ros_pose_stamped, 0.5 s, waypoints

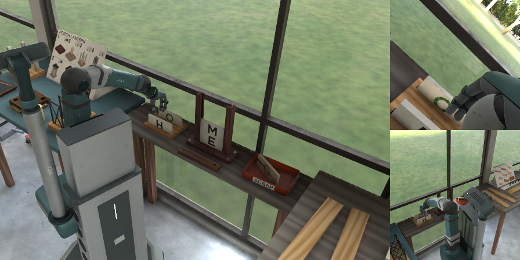R 170 -453 125, 0 -1 -100, 20 -98 0, 27, tips 15 26 124, 21 67 126, 4 68 125. Base. Camera -1059 421 1118, 60 -54 -59, -66 -75 3
pose: {position: {x: 0.1696, y: -0.4533, z: 0.1250}, orientation: {x: 0.995, y: 0.103, z: 0.000, w: 0.003}}
gripper: {position: 0.0269}
thumb: {thumb_x: 0.0152, thumb_y: 0.0256, thumb_z: 0.1240}
index: {index_x: 0.0212, index_y: 0.0669, index_z: 0.1255}
middle: {middle_x: 0.0044, middle_y: 0.0680, middle_z: 0.1251}
base: {forward: 0.0000, left: 0.0000, turn_left: 0.000}

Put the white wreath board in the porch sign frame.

pose: {position: {x: 0.1846, y: -0.5343, z: 0.0877}, orientation: {x: 0.995, y: 0.103, z: 0.000, w: 0.003}}
gripper: {position: 0.0245}
thumb: {thumb_x: 0.0153, thumb_y: 0.0271, thumb_z: 0.1246}
index: {index_x: 0.0212, index_y: 0.0667, index_z: 0.1251}
middle: {middle_x: 0.0042, middle_y: 0.0659, middle_z: 0.1246}
base: {forward: 0.0002, left: 0.0000, turn_left: 0.000}
